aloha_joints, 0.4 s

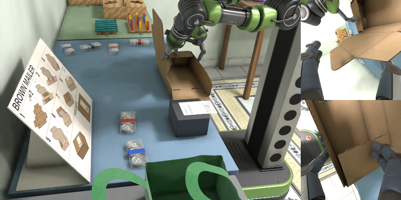R joints -21 -15 102 25 -93 22, 376 -41 881, 42 29 -86, 90 -20 38, 95, tips 0 -57 145, 12 55 147, -12 55 147. L joints 13 3 98 30 -93 -116, 494 132 1034, -5 -91 -41, 40 36 -84, 126, tips 0 75 145, 12 -74 147, -12 -74 146. Torso joints 784. Base. Camera 722 1138 1416, -13 -83 -54, -99 14 2
[0.221, 0.054, 1.716, 0.525, -1.628, -2.021, 1.00, 0.000, 0.075, 0.145, 0.012, -0.074, 0.147, -0.012, -0.074, 0.146, -0.370, -0.260, 1.775, 0.432, -1.628, 0.390, 0.75, 0.000, -0.057, 0.145, 0.012, 0.055, 0.147, -0.012, 0.055, 0.147, 0.784, 0.000, 0.000, 0.000]

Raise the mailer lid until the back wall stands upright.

[0.236, -0.028, 1.821, 0.532, -1.659, -2.023, 1.00, 0.000, 0.075, 0.146, 0.012, -0.074, 0.147, -0.012, -0.074, 0.146, -0.359, -0.246, 1.760, 0.442, -1.651, 0.378, 0.74, 0.000, -0.056, 0.146, 0.012, 0.056, 0.147, -0.012, 0.052, 0.147, 0.784, 0.000, 0.000, 0.000]
